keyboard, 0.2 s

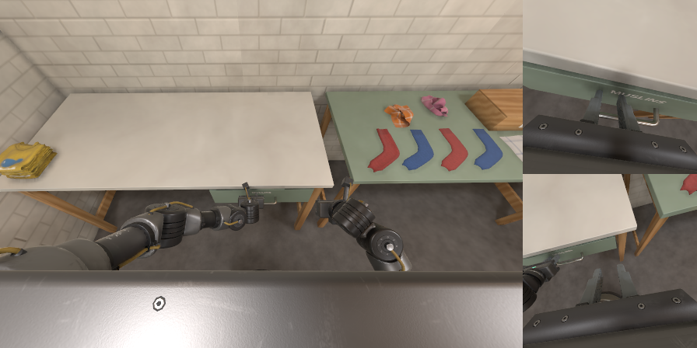R 226 632 285, 0 83 56, 100 0 0, 27. L -45 852 424, -1 73 69, 100 0 1, 27. Base. Head 0 57. Camera 1594, 0 84 54, 100 0 0

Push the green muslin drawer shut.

L> w3 x1
